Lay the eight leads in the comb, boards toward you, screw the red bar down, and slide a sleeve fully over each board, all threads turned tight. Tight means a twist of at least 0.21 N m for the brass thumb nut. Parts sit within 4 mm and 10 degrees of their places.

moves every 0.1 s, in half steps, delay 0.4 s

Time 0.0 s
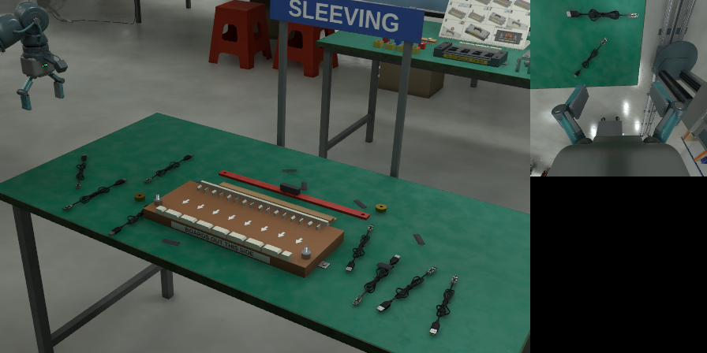C527 R357657671500600500445500416096e337608658

hold
B502500502
B506500507
B513500514
B521500522
B528500529
B534499536
B541497542
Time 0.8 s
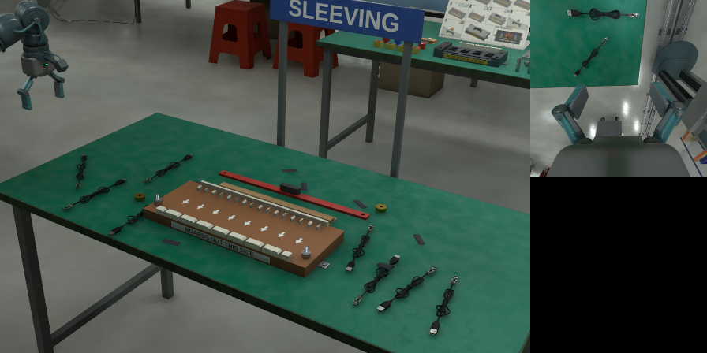C527 R357657672500600500446500416096e338608658

B547496548
B553494553
B558491558
B562488562
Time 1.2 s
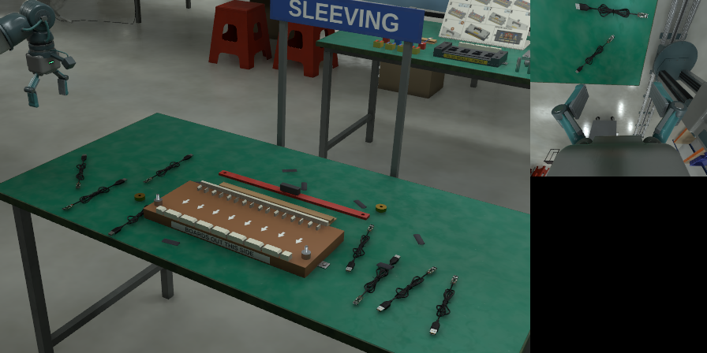C527 R359657678500600500454500411096e340608662

B566485566
B568481568
B569476570
B569472571
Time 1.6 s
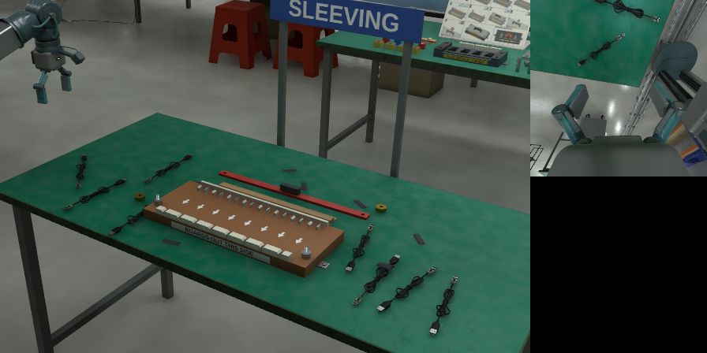C527 R361656685500600500468500405096e345608667

B569469572
B567466572
B563463571
B559461569
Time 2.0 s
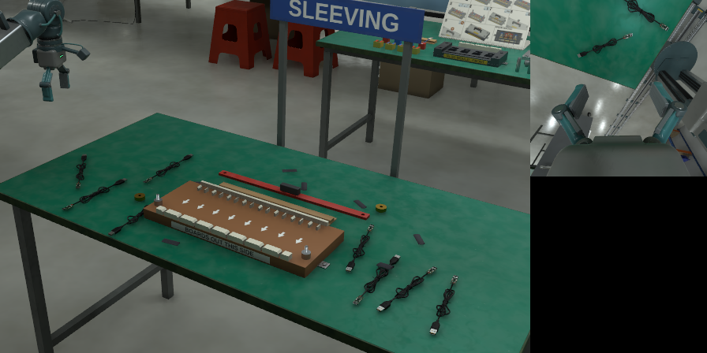C527 R360657689500600500488500401096e348608669

B554460566
B549459562
B543461558
B538463554
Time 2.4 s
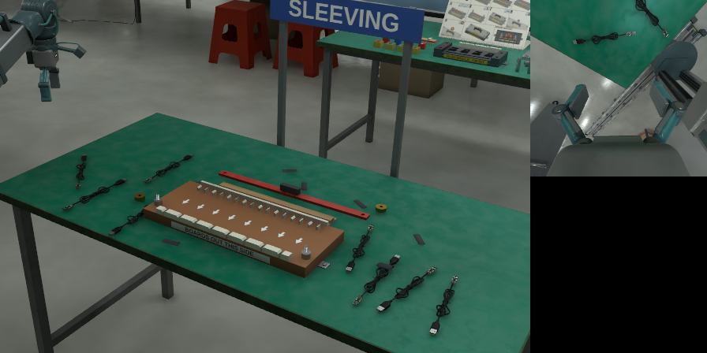C527 R356657688500600500508500400096e349608667

B532466549
B527469543
B521473536
B517478529
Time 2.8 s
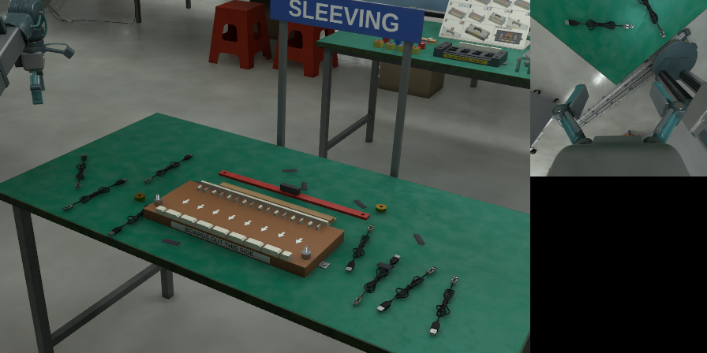C527 R349656682500600500526500403096e347608660

B513483522
B508488515
B503495508
hold
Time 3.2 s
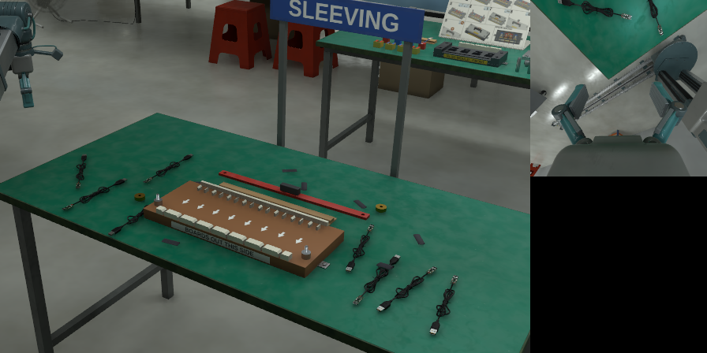C527 R344657676500600500537500407096e344608653

hold
hold
hold
hold
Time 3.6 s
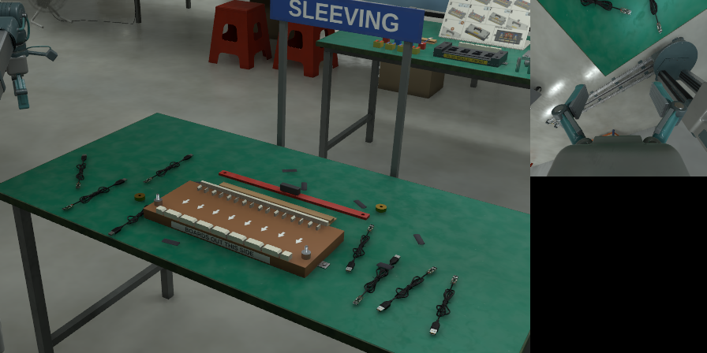C527 R341656673500600500541500409096e342608650

hold
R503500499500500500460
R510506498500496500460
R524516496500492500460
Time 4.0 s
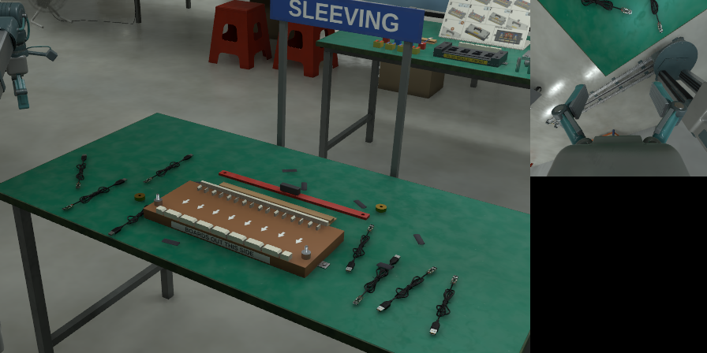C527 R341657674500600500541500409096e342608650

R549534491500484500460
R577550484500476500460
R605568480500466500460
R623580476500460500470
R636588473500454500500
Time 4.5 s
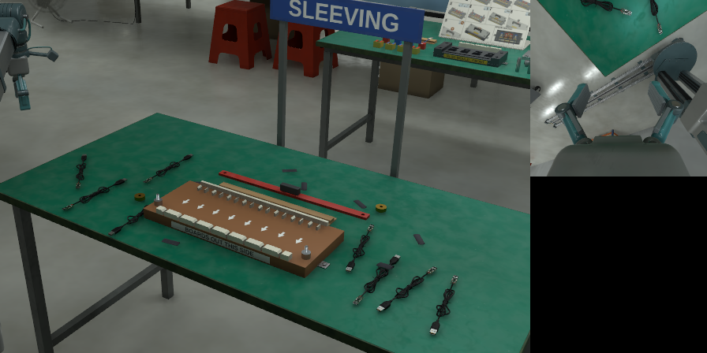C527 R343657673500600500542500409086e343609650

R638590472500454500500
R630584475501456498500
R614574476501462498500
R587558482501470498500
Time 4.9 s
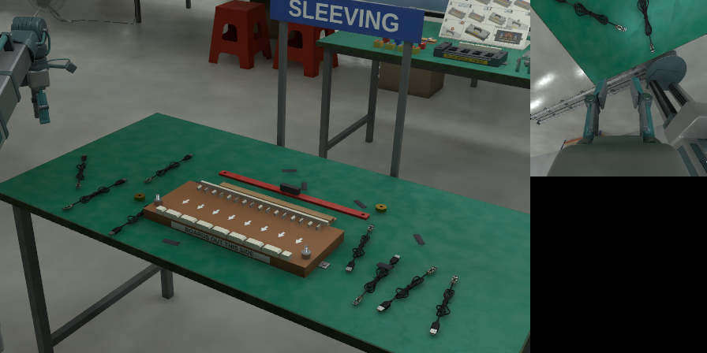C527 R357667671500600500556500417031e355617647

R562540488501480498500
R535522493
R517510497
hold
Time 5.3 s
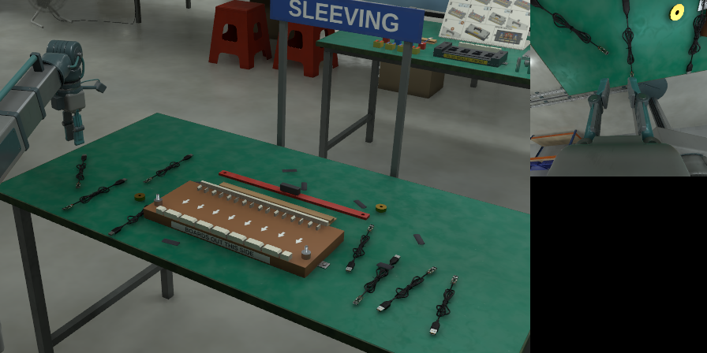C527 R377680667499600500574500433030e373629643

hold
hold
hold
hold
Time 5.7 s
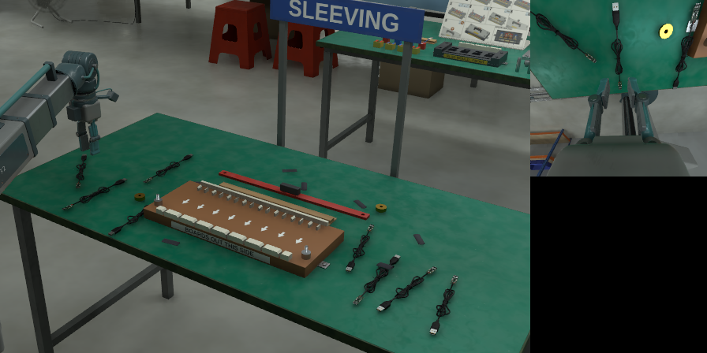C527 R385685665500600500579500439030e379633641

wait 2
R498512499
R497528496
R495558496500498500500
R492584494
R490604493
R491610491500498500500
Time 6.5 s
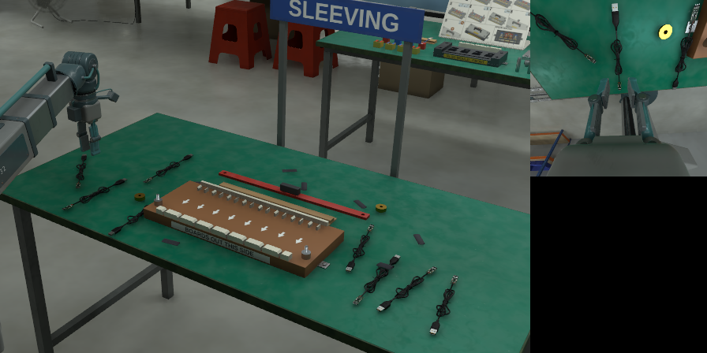C527 R385686665500600500579500439030e379633641

R493592492
R494566495
R497538496
hold
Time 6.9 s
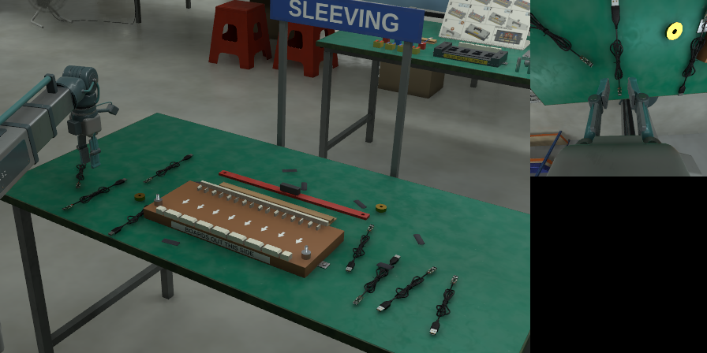C527 R384697665500600500580500440030e378643640

R500506500
hold
hold
hold
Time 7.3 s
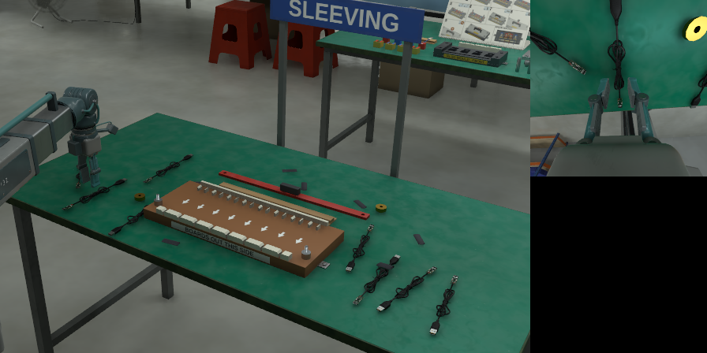C527 R383709663500600500580500440030e377653639

hold
R503508504
R504516506
R509534509
R508544511
R507546508
R504536506
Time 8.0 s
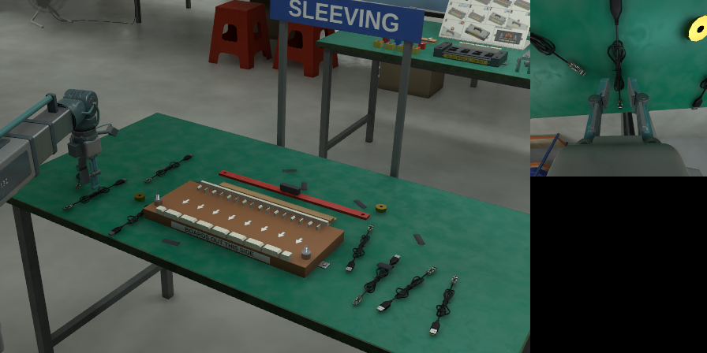C527 R383710664500600500580500440030e377654639

R502526501
R500518500
hold
R500506500
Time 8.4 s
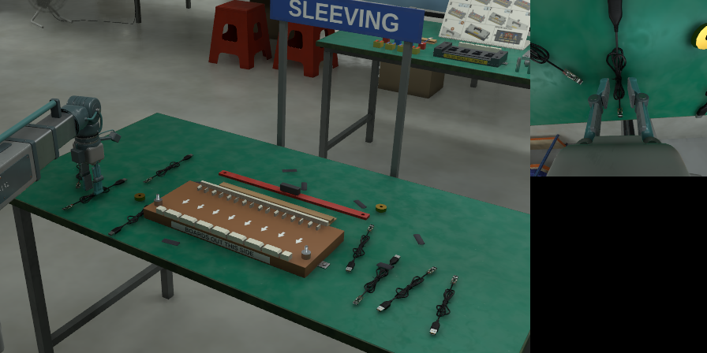C527 R384716665500600500580500440030e378659641

hold
hold
hold
R500504500500500500490
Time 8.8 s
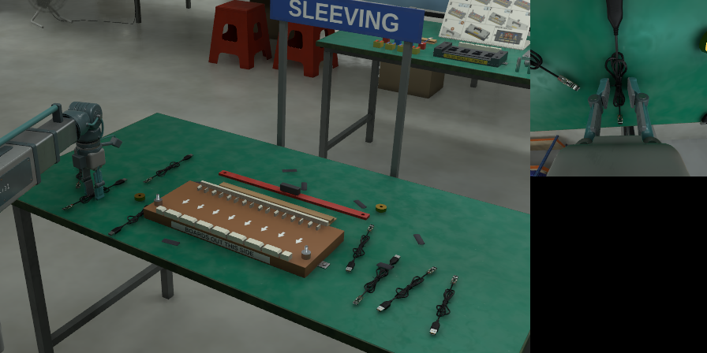C527 R385719665500600500580500440030e378662641

R500504500500500500490
R500504500500500500490
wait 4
R499504502500500500473
hold
hold
R500504500
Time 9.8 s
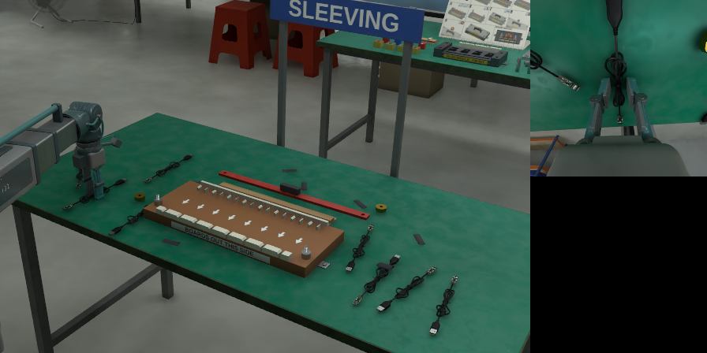C527 R385719665500600500580500440022e379662641

hold
R500500500
R500490500
R508466497
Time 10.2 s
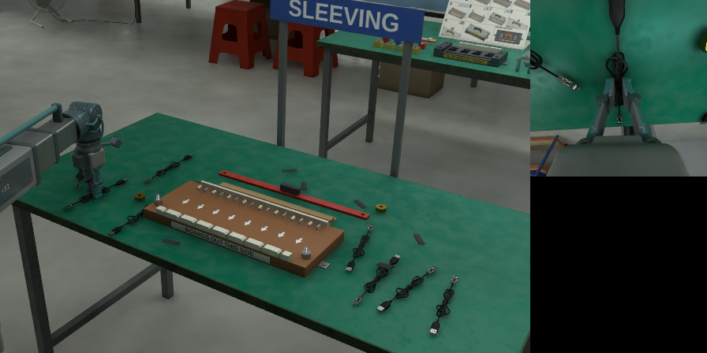C527 R385719665500600500580500440012e379662641

R520430492
R545410482
R575410470500498500500
R606430456500496500500
R630454448500494500500
R644476441
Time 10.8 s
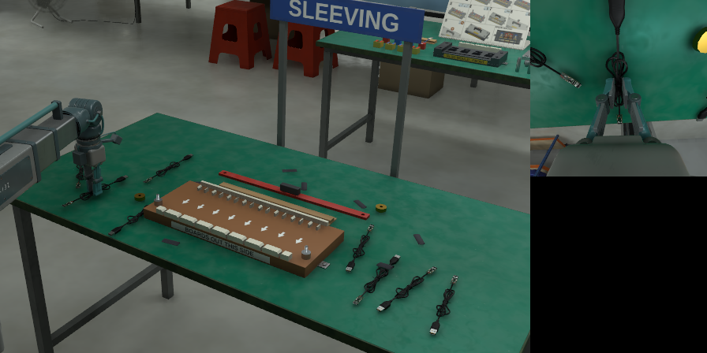C527 R386715665500600500580500440012e379658641

R652490439498494499500
R655498438498494499500
R656500436498494499500
R650504440
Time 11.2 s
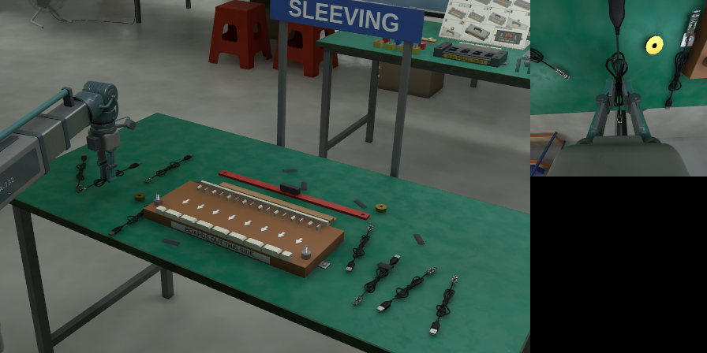C527 R400703659500600500581501442012e391648636

R640508442501496498500
R618516451501496498500
R589528463
R556530476
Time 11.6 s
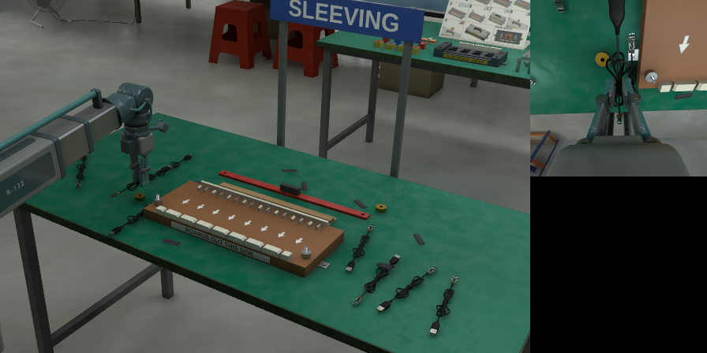C527 R424702650499600500583501444012e412647628

R529524490498498499500
R513514495
hold
hold
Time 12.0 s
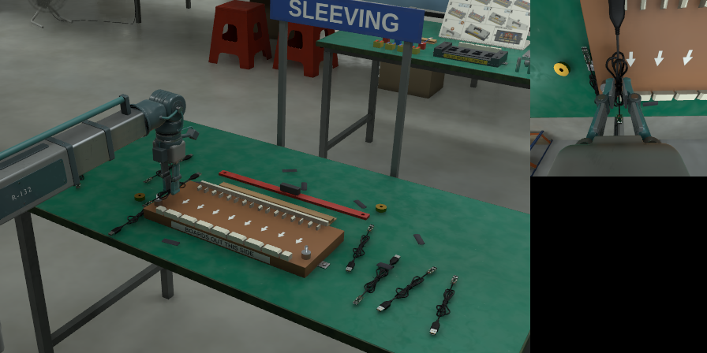C527 R443704642499600501584501446012e429649622

hold
hold
hold
hold
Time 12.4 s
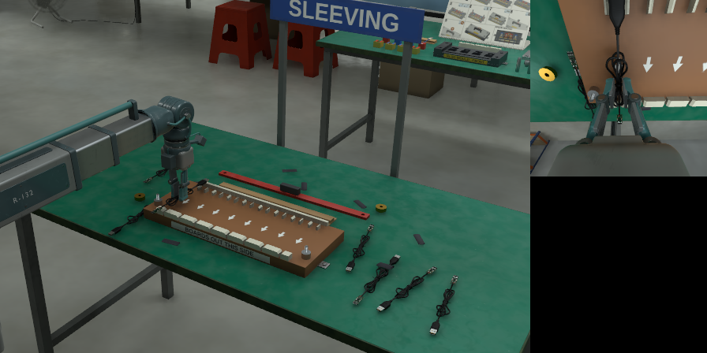C527 R447707640500600500585500447012e432651621

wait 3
R500510500
R499520502
R499528502
R500530500
R500522500
hold
hold
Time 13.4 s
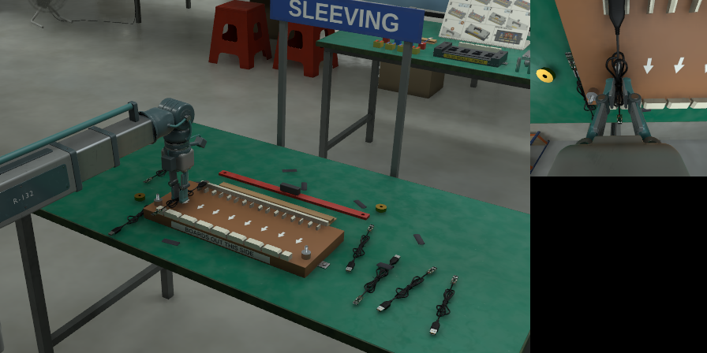C527 R447709640500600500585500447012e432652621

hold
hold
hold
hold
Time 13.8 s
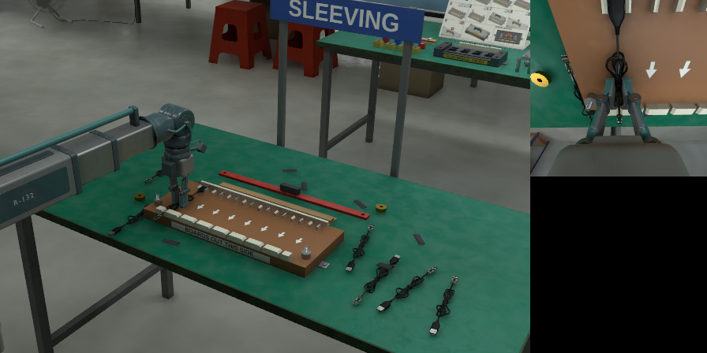C527 R447712640500600500585500447012e432655621

R498502499500500500517
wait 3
R500502500
hold
R502494501
R500478500
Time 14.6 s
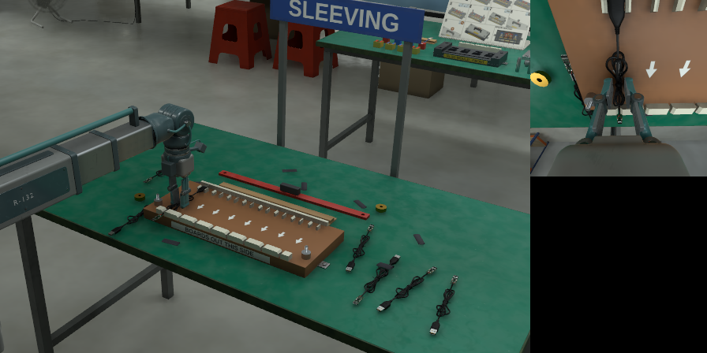C527 R447712640500600500585500447024e432655621

R493466505
R482462514500496500500
R458468531500490500500
R430476552500482500500
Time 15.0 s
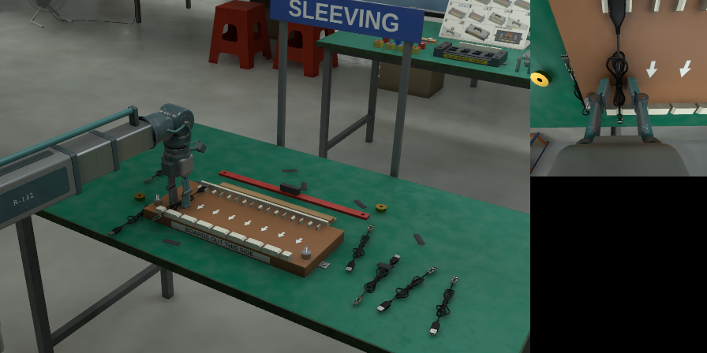C527 R447711640500600500585500447029e432655621

R400484573500474500500
R378492590500468500500
R367496600500466500500
R361498601500464500500
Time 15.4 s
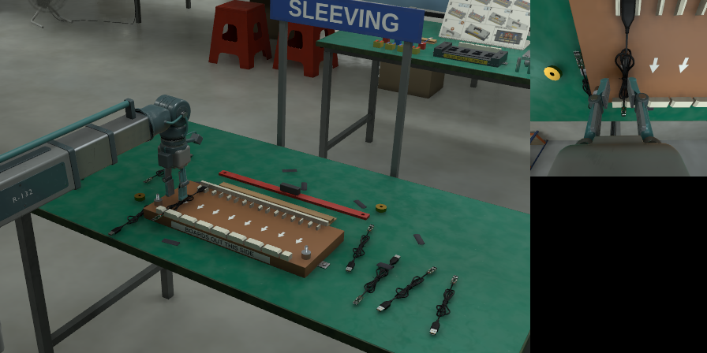C527 R444706643500600500586500449029e430651622

R359500602502464501500
R358500604502464501500
R358500604502464501500
R358500604500464500500
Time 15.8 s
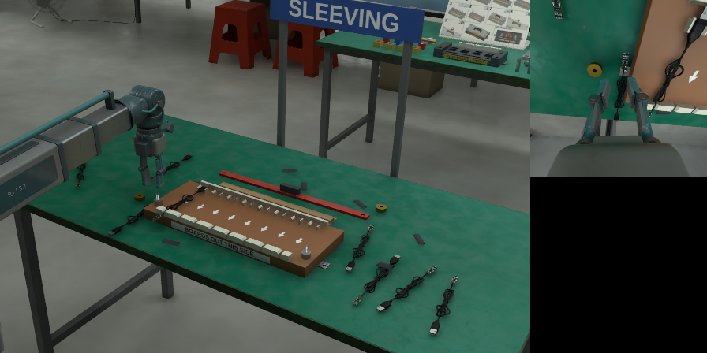C527 R425704657500600499593499464029e415649633

R358500604499464502500
R358500604499464502500
R362504600501464503500
R369510594502466501500
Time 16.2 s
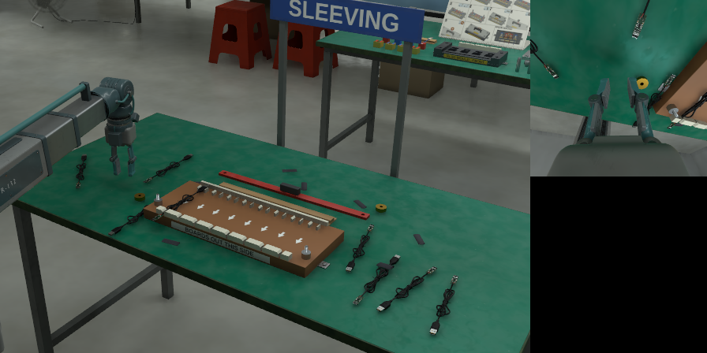C527 R403704673501600500599499483029e397649647

R390522580502472501500
R416532562502478501500
R446534538
R472524520
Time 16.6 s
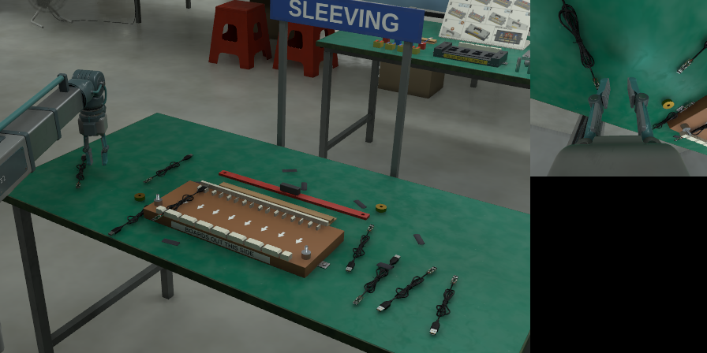C527 R381705689500600499600500503029e378649663

hold
R496504503
hold
hold
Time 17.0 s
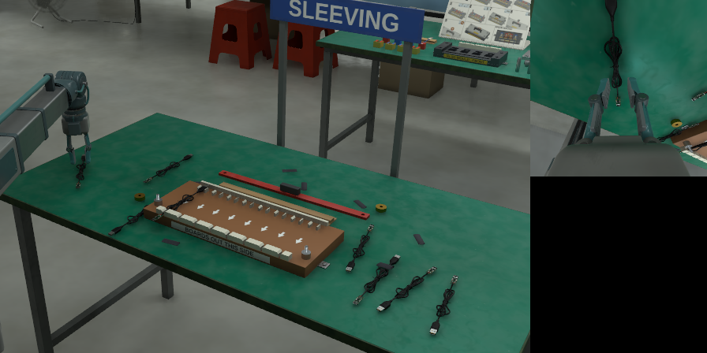C527 R368709698500600500599500514029e365653673

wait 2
R500508504
R500518509
R501534512
R499544511
R500544509
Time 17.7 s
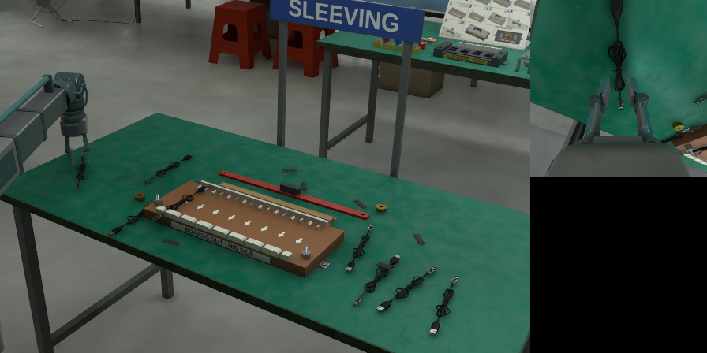C527 R367710699500600500599500515029e364654674

R499536506
hold
R500512500
hold
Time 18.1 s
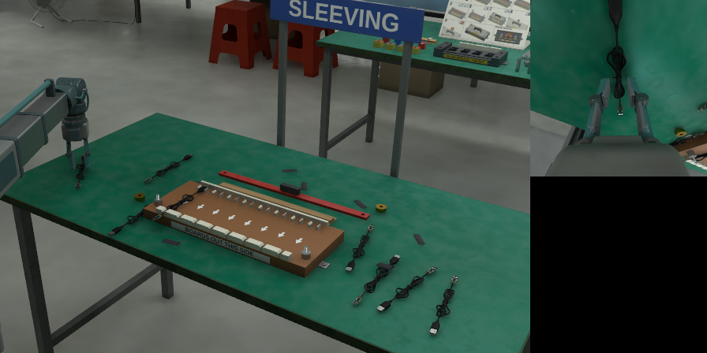C527 R367715700500600500599500515029e364657675

hold
hold
hold
R500500500500500500470
